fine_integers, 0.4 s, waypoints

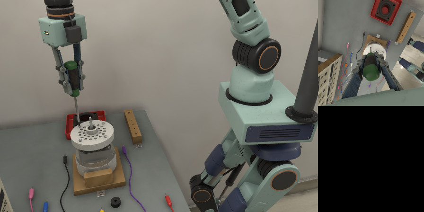R 569 88 296, 0 1 -100, -70 -72 -1, 26. Base. Camera 385 810 642, -6 -86 -51, -100 7 0
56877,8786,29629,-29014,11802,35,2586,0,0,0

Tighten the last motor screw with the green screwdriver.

57055,9040,29325,-21241,23070,186,0,13,-10,-2
